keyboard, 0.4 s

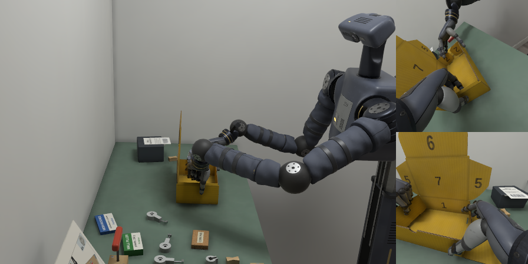R 57 769 1688, -20 74 -65, -98 -18 9, 96, tips 15 -9 124, 21 100 126, 10 107 125, -16 102 121, -28 98 106. L 43 768 1473, -4 100 0, 4 0 -100, 3, tips 16 -34 123, 16 -59 123, 6 -45 62, -10 -43 56, -22 -42 51. Base. Camera 1678, 1 35 94, 100 -4 0

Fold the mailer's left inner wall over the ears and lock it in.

R> x1 L> f9 x3 thumb -2 9 6 index -2 -9 5
